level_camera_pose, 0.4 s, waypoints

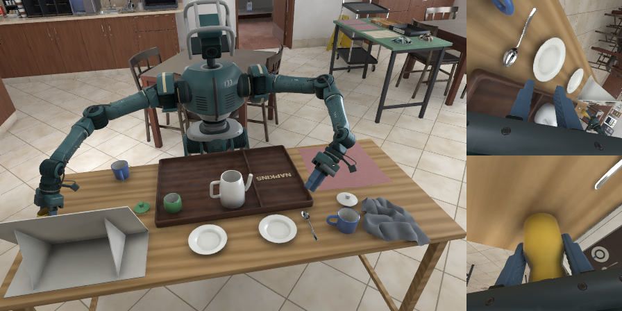R -715 821 819, -24 90 -36, 81 -2 -59, 50. L 251 729 868, -58 71 -40, -58 -71 -40, 30. Base. Camera 863, -2 56 83, 100 4 0
R321705455476590464581498441050 L563682467442571460442429460030 B500500500

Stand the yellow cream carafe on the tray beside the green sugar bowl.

R322696456477590464583498444045
